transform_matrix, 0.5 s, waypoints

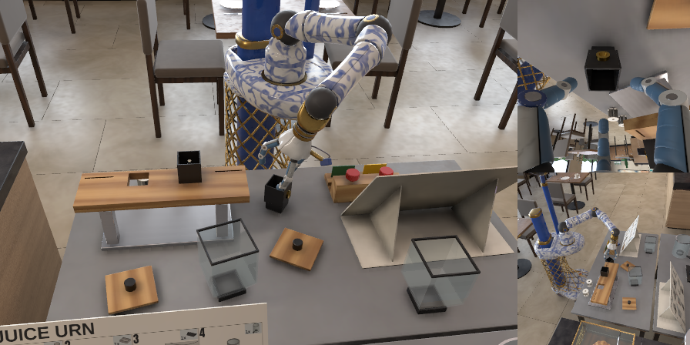R 490 -213 131, -27 -24 -93, 23 -96 18, 88, tips 0 -52 147, 45 26 147, -45 26 146. Base. Camera 1359 -664 891, -72 32 -62, 39 92 3
matrix: 0.936 0.225 -0.270 0.490 0.160 -0.957 -0.244 -0.213 -0.313 0.185 -0.932 0.131; gripper: 0.088; thumb: 0.000 -0.052 0.147; index: 0.045 0.026 0.147; middle: -0.045 0.026 0.146
base: 0.000 0.000 0.000

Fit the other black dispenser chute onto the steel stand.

matrix: 0.936 0.213 -0.279 0.488 0.145 -0.958 -0.246 -0.213 -0.320 0.190 -0.928 0.068
